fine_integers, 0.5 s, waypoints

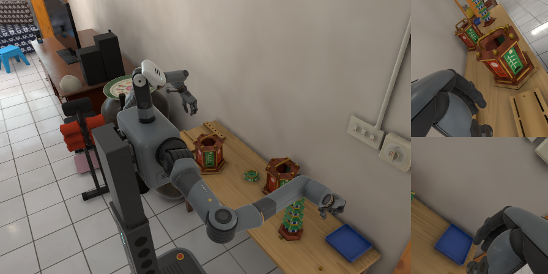R 515 -565 325, 5 -1 -100, 100 0 5, 27, tips 17 25 123, 25 69 124, 6 69 125, -13 40 67. L 517 539 225, 0 0 -100, -34 94 0, 27, tips 17 -25 123, 25 -68 125, 6 -68 125, -13 -40 67. Base. Camera -307 -1063 1345, 40 70 -59, 85 -53 -4
51475,-56541,32472,21934,21951,471,2664,1687,2539,12322,2549,6851,12416,560,6856,12455,-1312,4040,6658,51682,53929,22537,-5427,30930,-26,2716,1683,-2472,12344,2545,-6833,12504,560,-6843,12454,-1311,-4025,6660,0,0,0

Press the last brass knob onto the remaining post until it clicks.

49665,-60195,17967,21954,21941,376,2692,1699,2558,12333,2557,6777,12413,560,6862,12452,-1336,4078,6628,51730,53939,22513,-5428,30932,-5,2709,1671,-2419,12350,2548,-6814,12507,560,-6862,12461,-1317,-4025,6671,-2,0,3
